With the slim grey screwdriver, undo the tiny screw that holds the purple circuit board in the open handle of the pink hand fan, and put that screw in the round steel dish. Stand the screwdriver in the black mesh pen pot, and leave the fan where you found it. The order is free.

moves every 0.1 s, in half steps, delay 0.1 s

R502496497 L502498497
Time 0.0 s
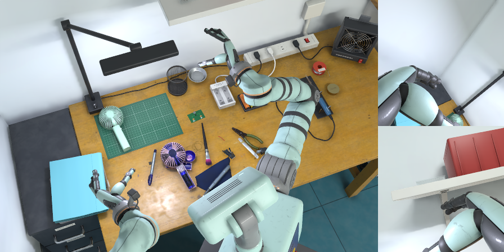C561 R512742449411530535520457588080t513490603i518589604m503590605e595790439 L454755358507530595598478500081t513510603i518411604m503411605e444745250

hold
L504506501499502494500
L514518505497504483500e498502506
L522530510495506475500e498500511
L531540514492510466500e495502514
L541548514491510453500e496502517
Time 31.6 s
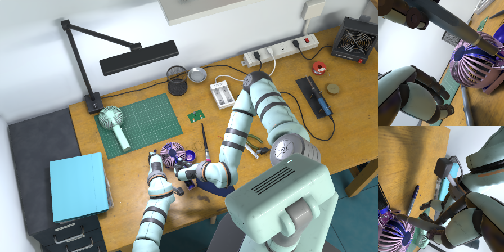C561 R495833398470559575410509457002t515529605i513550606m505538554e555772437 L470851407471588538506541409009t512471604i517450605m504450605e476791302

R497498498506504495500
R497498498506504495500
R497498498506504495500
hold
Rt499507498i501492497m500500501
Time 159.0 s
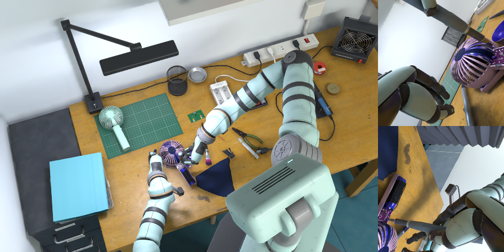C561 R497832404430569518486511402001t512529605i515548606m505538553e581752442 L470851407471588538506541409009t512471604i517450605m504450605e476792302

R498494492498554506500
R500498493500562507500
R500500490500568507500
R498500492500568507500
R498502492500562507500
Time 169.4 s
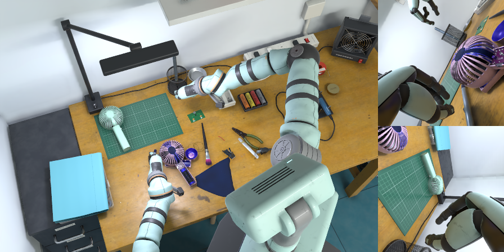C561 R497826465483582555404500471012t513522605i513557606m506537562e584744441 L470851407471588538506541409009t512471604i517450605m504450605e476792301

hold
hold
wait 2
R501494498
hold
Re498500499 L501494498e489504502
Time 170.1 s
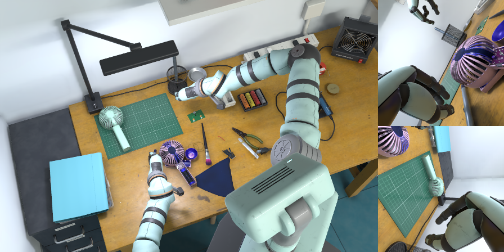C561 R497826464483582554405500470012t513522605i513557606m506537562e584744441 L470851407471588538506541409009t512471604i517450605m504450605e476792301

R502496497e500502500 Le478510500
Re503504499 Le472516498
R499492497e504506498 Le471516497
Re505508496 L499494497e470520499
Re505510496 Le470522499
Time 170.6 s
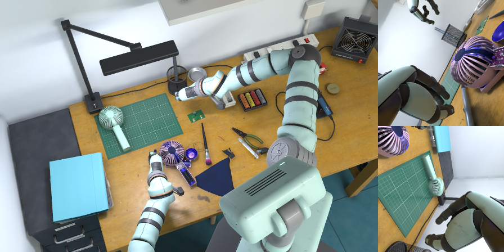C561 R497826463483582554405500470012t513522605i513557606m506537562e584745441 L470851407471588538506541409009t512471604i517450605m504450605e470795301

Re505512496 Le471522500
R502496497e506512495 Le474520502
R501498498e505512496 Le476520503
Re503512495 L501498498e481518504
Re502512497 Le486514503
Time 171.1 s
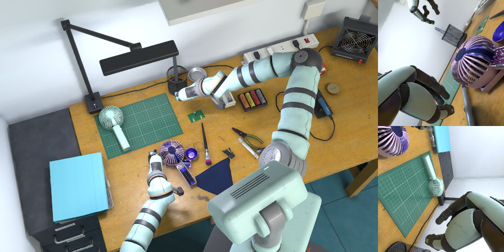C561 R497826464483582554404500470012t513522605i513557606m506537562e586748439 L470851407471588538506541409009t512471604i517450605m504450605e462801300

R502498497
R502498497
hold
hold
hold
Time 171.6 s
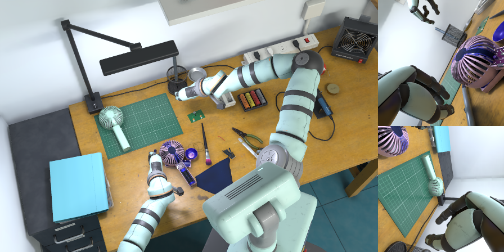C561 R497826463483582554405500470012t513522605i513557606m506537562e587749439 L470851407471588538506541409009t512471604i517450605m504450605e460803300

hold
Rt500497501i500504501
Rt500487501i499515501
Rt500476501i500525500
Rt500472498i500527497
Rt500479497
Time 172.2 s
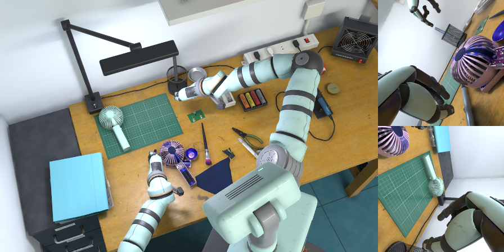C561 R497826463483582554405500470031t512510606i512571607m506537562e587749439 L470851407471588538506541409009t512471604i517450605m504450605e461803300

hold
hold
hold
hold
R502498487498498499500t500502501i500497501
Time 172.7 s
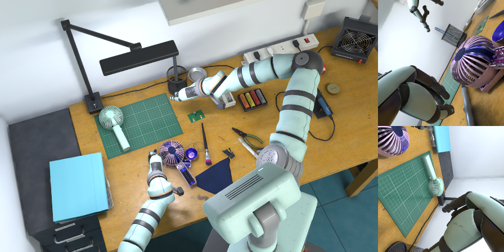C561 R497826463483582554404500470059t512490603i512587605m506537562e587749439 L470851407471588538506541409009t512471604i517450605m504450605e461803300

R502500475495496497500t500504501i500495501
R504506455492492494500t500504501i500495500
R506510438490488493500t500505501i500496498
R506510431488488492500i500496495
R505510428487488491500t500503500i500496494
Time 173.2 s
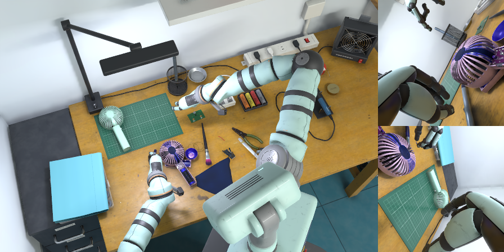C561 R497828453483586548407502464051t512494604i513579604m506537562e587749439 L470851407471588538506541409009t512471604i517450605m504450605e461803300

R505510428488486489500t500503499i500496494
R504510430488486489500i500496494
R504512430487488491500i500496494
R504514430485488490500t500502496i500496494
R501516431485486490500t500504494i500496496
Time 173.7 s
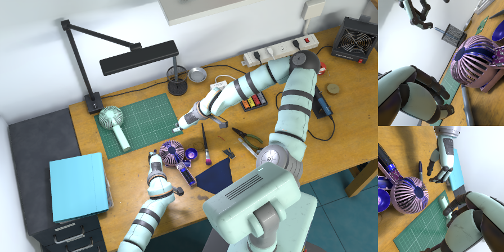C561 R498832433487593535412505452043t512499604i513572594m506537562e585750440 L470851407471588538506541409009t512471604i517450605m504450605e461803300

R498518431487486491500t500504494i500495498
R499522434485486490500t500504494i500496500
R497526437485486490500t500504494i501495500
R495530443487488491500t500504495i501495500
R493534449488490492500t500504495i501495500
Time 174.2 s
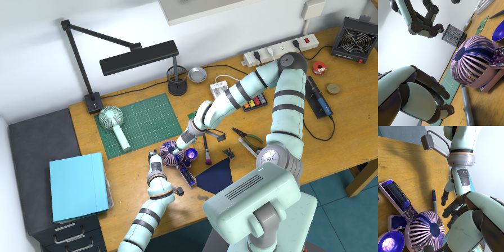C561 R497839415492598520420506440032t513506595i513565592m506537562e578756443 L470851407471588538506541409009t512471604i517450605m504450605e461803301

R492534458490490493500t500504497i500495500
R494534467491490492500t500505498i500495500e459524506
R496534478495494494500t501504499i501495500
R495532487497496498500t501505500i501495500
R497526498t501505500i501495500
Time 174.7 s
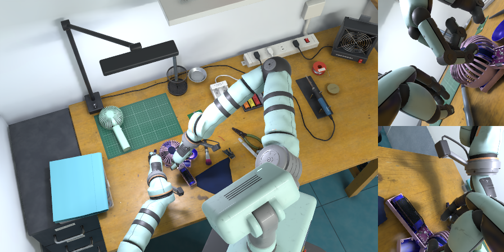C561 R495850407497599512425506434022t513512591i514557592m506537562e568764445 L470851407471588538506541409009t512471604i517450605m504450605e460804301

R498522503t500505500i500495500
R499514502t500504500i500495500
R500508500t501505500i501495500
Rt501505500i501495500
Rt501505500i501495500
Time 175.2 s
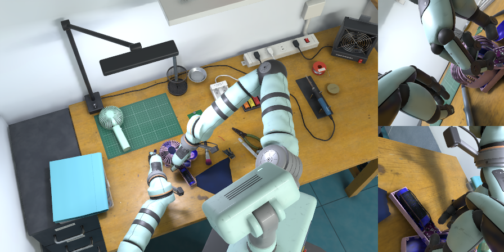C561 R494855407497599511426505433010t514520591i515549592m506537562e566768445 L470851407471588538506541409009t512471604i517450605m504450605e460804301

Rt500505500i500495500
Rt500505499i500495499
Rt500505499
Rt500504500
Rt500504500i500499500
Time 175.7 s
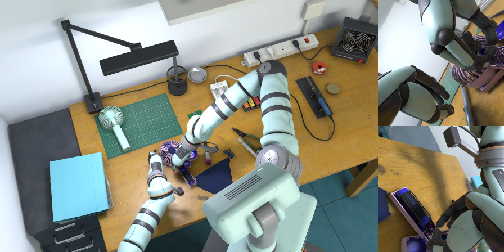C561 R494855407497599511426505433000t514527590i516543591m506537562e566768445 L470851407471588538506541409009t512471604i517450605m504450605e460804301

Rt500505500
Rt500505500
Rt500505500 L502498494503494499500
Rt500505500 L504498491503488499500
Rt500501499i500499499 L506500485504480498500
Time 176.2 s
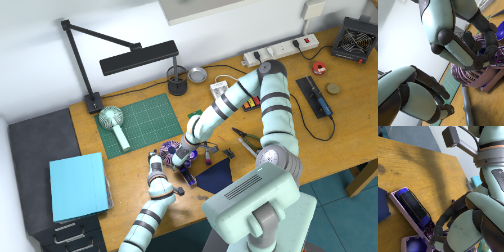C561 R494855407497599511426505433000t514533591i516543592m506537562e566768445 L470851406470588538509542410009t513471604i517450605m504450605e461805300

Rt501502498i501497498m500500498 L506500480506470499500
Rm500500497 L507502478507466500500
L509502477507466500500e538544497
Rm500500497 L509502477509464501500e540542501
L510502478509464501500
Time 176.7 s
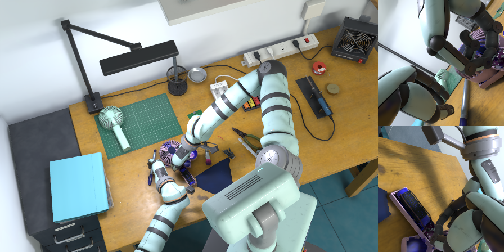C561 R494855407497599511426505433000t515533590i517542591m506537559e566768445 L471852401462586533534546418009t513471604i517450605m504450605e468816298

L510502478509466501500
L510502478508466503500e545526509
L513502477508464503500e540514515
L515502478508466503500e538510519
Ri500498499 L512500482507472504500e531506519
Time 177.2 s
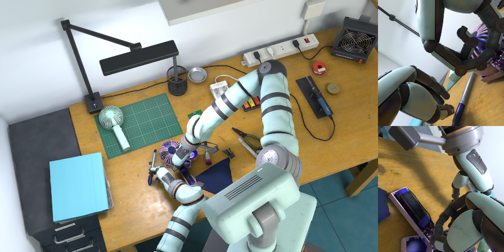C561 R494855407497599511426505433000t515533590i517542591m506537558e565768445 L474854395451584525558553438009t513471604i517450605m504450605e480825299

L507500486505478503500e522502517
L505498489503484502500e513498513
Rt500501499 L504498493502490501500e507496512
L502498497502496501500
hold
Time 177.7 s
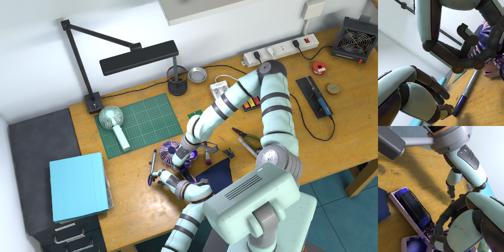C561 R494855407497599511426505433000t515533590i516542591m506537558e565768445 L475854392446582520566556450009t513471604i517450605m504450605e486826302

hold
R501498498i500499499 L502496497
R501500498t500500499i500501500m500500501
R499504497t500498500i499505500m500500502
R499504497t500496501i499508501
R499504497t500496501m500500502
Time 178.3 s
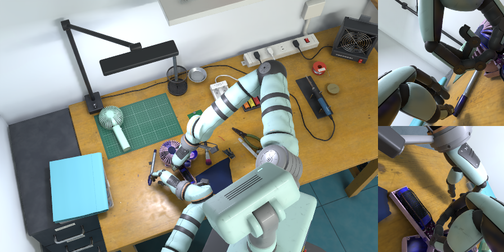C561 R494856408497599511426505433000t514532590i516544591m506537559e565769445 L475854392446581520566556450009t513471604i517450605m504450605e486826302

R501504498
R501500498t500499500m499500503
R499498497
R499498497
Ri500499500
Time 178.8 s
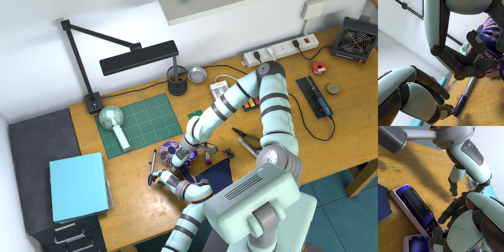C561 R494857408497599511426505433002t514528591i515550592m505537562e565770445 L475854392446581520566556450009t513471604i517450605m504450605e486826302

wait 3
R502498497
R503500499
R503502499
hold
hold
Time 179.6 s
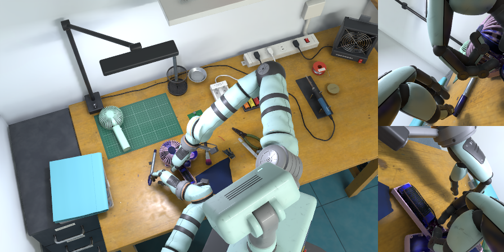C561 R494858408497599511426505433002t514529591i515550592m505537562e565770445 L475854392446582520566556450009t513471604i517450605m504450605e486826302

hold
Rt500505500i500494500
R502498497
Ri501494499
Rt501504500i501496499
Rt501500499i501498498
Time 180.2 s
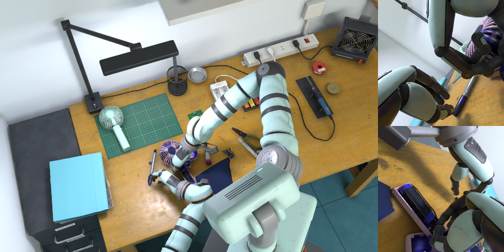C561 R495858408497599511426505433000t514533591i516545592m505536562e565770445 L475854392446582520566556450009t513471604i517450605m504450605e486826302

Rt501502498i501496498m500500498
Rm500500497
Rt500503498
Rm501500497
hold
Rm500500497
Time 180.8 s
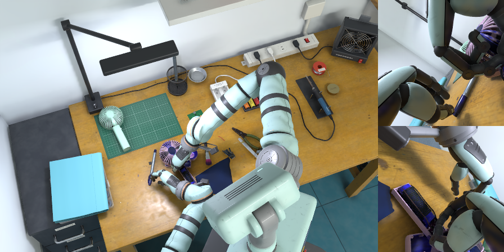C561 R494858408497599511426505433000t515533590i517543591m505537559e565770445 L475854392446582520566556450009t513471604i517450605m504450605e486826302

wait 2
Ri500497499m500500498
hold
R499496497
hold
R502496497
R502496497
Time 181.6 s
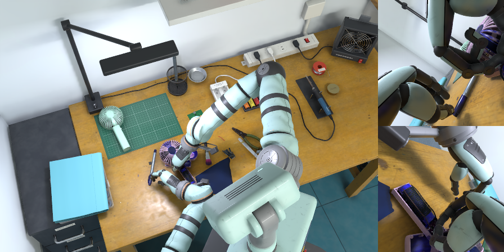C561 R494858408497599511426505433000t515532590i516543592m505537555e565770445 L475854392446582520566556450009t513471604i517450605m504450605e486826302

hold
hold
hold
R501494496
hold
R499494497
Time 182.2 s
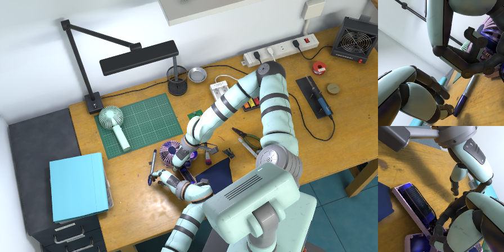C561 R494858408497599511426505433000t515532590i516543592m505537555e565770445 L475854392446582520566556450009t513471604i517450605m504450605e486826302

R501494498
hold
hold
hold
hold
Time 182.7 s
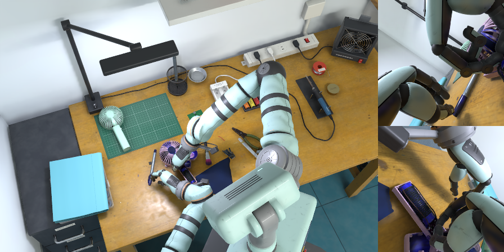C561 R494858408497599511426505433000t515532590i516543592m505537555e565770445 L475854392446582520566556450009t513471604i517450605m504450605e486826302

hold
hold
hold
hold
R501496498
hold
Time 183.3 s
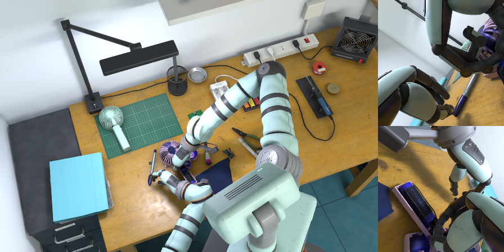C561 R494858408497599511426505433000t515532590i516543592m505537555e565770445 L475854392446582520566556450009t513471604i517450605m504450605e486826302

R499496497
R499496497
hold
hold
R502496497500496500500
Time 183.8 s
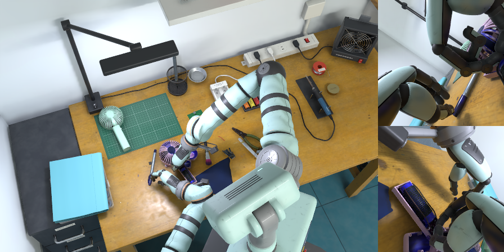C561 R494858408497599511426505433000t515532590i516543592m505537555e565770445 L475854392446582520566556450009t513471604i517450605m504450605e486826302

R502496497500490500500
R499496497501484498500
R501496496501480498500
R501496496501482498500
R502496497501488498500
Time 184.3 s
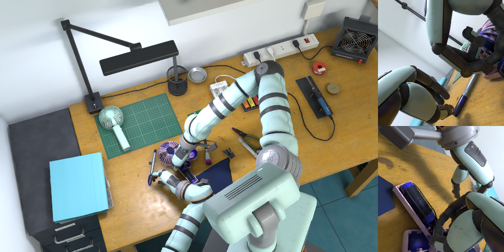C561 R494857408497599511434506425000t515532590i516543592m505537555e563769445 L475854392446582520566556450009t513471604i517450605m504450605e486826302

R502496497500494500500
Rt501504497i500499499m500501499
hold
hold
R499496497
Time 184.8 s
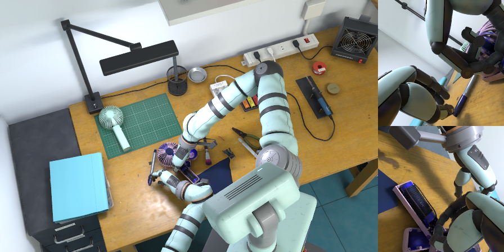C561 R494857408496599511438506422000t515533590i516543591m505537554e563769445 L475854392446582520566556450009t513471604i517450605m504450605e486826302

hold
hold
hold
hold
hold
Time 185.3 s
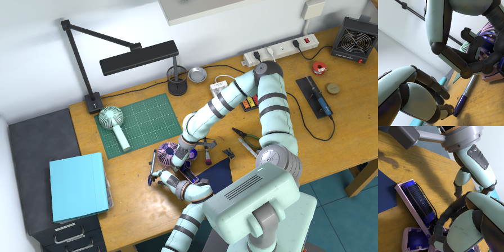C561 R494857408496599511438506422000t515533590i516543591m505538554e563770445 L475854392446582520566556450009t513471604i517450605m504450605e486826302

hold
hold
hold
hold
hold
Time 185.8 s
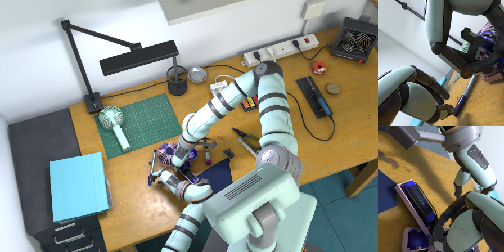C561 R494857408496599511438506422000t515533590i516543591m505538554e563770445 L475854392446582520566556450009t513471604i517450605m504450605e486826302

hold
hold
hold
hold
hold
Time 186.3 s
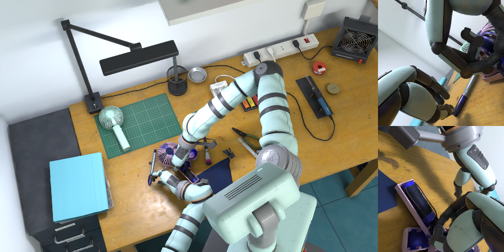C561 R494857408496599511438506422000t515533590i516543591m505538554e563770445 L475854392446582520566556450009t513471604i517450605m504450605e486826302

R502496497501502498500 L507494493
R502498497501506498500 L518492488504502498500e493498496
R501498498500510500500 L531490480508504496500e484496492
R501498498499512502500 L542486473511506495500e483498489
R501498496501512503500 L548484472512506496500e488500489
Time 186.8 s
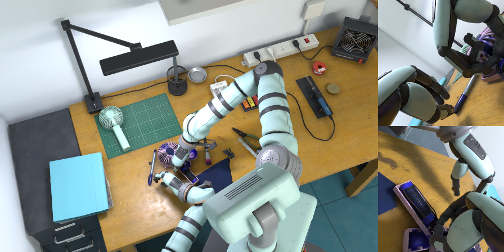C561 R494858408498599511435507424000t515533590i516543591m505538554e563769445 L479853390447582523566557450009t513471604i517450605m504450605e484826301

R501496496502512501500 L551486479512506496500e495502494
R502496497500512500500 L549488488511506495500e506504499
R502498497499512502500 L547490495511506495500e513506502
R499498497501510503500 L544494503511506495500e517506507
R502496497502506501500 L544496510511506495500e518504512
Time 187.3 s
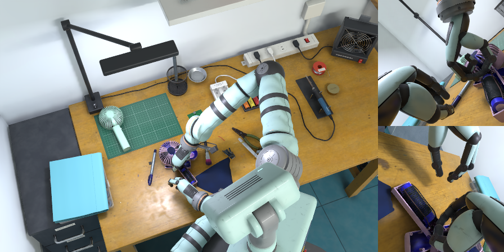C561 R494858408498599511426506433000t515533590i516543591m505538554e564770445 L492850386453581536565559453009t513471604i517450605m504450605e484827299

R502496497 L541498518509506494500
L533500522508504496500
L523502520507502497500
L514504515504502498500
L506506509503502499500
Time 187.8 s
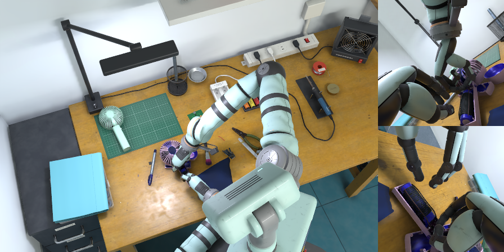C561 R494858408497599512425506435000t515533590i516543591m505538554e565770445 L502851391458579544566560455009t513471604i517450605m504450605e490827303

L502506504
hold
hold
hold
L499498497
L499502497
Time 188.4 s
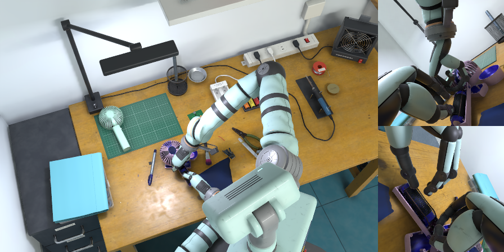C561 R494858408497599512425506435000t515533590i516543591m505538554e565770445 L503852393458579545566560455009t513471604i517450605m504450605e490827304

L499504497
L499506497
L498506499
L498506499
hold
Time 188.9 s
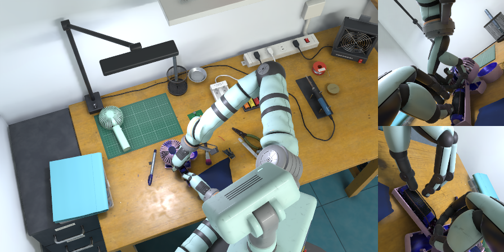C561 R494858408497599512425506435000t515533590i516544591m505538554e565770445 L503854393458579545566560455007t513470604i517450605m504450605e491827303

L498504499t500504501
Lt499505502
Lt499506502
Lt499508502
hold
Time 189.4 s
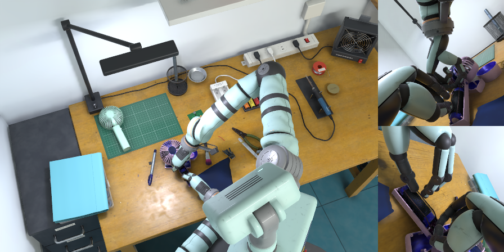C561 R494858408497599512425506435000t515533590i516544591m505538554e565770445 L503855393459579545566560455004t514467603i517450605m504450605e491827303

Lt498510503
Rt501504498i500498500 Lt498510503
R499496497500496500500m500500501 Lt498511503
R499496497499490497500m500499502 Lt498512502
R502496497499484497500t501505497i500498499 Lt498513502
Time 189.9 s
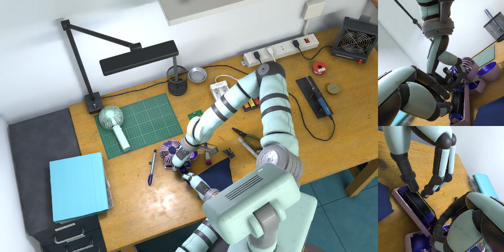C561 R494858408497599511425506434000t515533590i516543592m505538554e564770445 L503855393458579545566560455005t513467604i517450605m504450605e491827303

R502496497501480498500 Lt498514502
R499496497501478498500m500500501
R499496497502478497500 Lt497514503
R499496497502478497500 Lt497515503
R499496497499478497500
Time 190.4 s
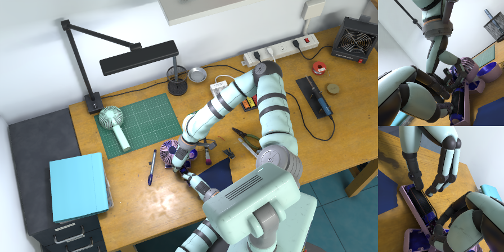C561 R494858408498599512439508421000t515533590i516543592m505537556e562769445 L503854393458579545566560455006t513468603i517450605m504450605e491827303

R499496497499478497500 Lt497516503
R501496498501478498500 Lt497516503
R501496498501482498500 Lt497517503
R501496498501488498500e487500498
R501496498501494498500 Lt496518502
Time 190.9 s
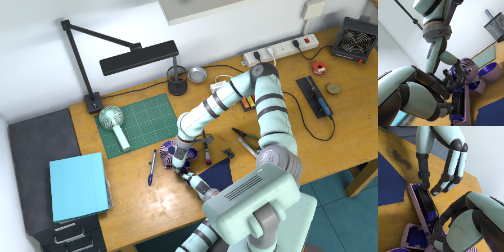C561 R494858407497599511457509410000t516533590i516544592m505537556e559771445 L503854393458579545566560455006t513469604i517450605m504450605e491827303

Lt496519502
hold
Lt496520502
hold
Lt496520502
R501494498 Lt496520502
